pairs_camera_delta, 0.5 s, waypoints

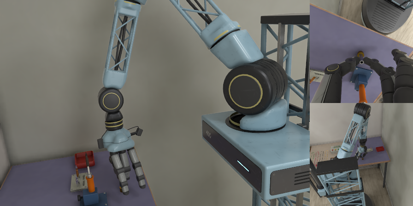R -116 254 1037, 11 97 22, 50 14 -86, 7, tips 0 -15 175, 30 94 177, 0 14 177, -30 96 176. Camera 591, -7 -96 -29

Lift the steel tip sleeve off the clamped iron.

position x=+0 y=-6 z=-2 rotation rx=+0.0 ry=-0.4 rz=-0.1 grip=+6 thumb thumb_x=+0 thumb_y=-4 thumb_z=+0 index index_x=+0 index_y=+0 index_z=+0 middle middle_x=+0 middle_y=+4 middle_z=+0 ring ring_x=+0 ring_y=+0 ring_z=+0
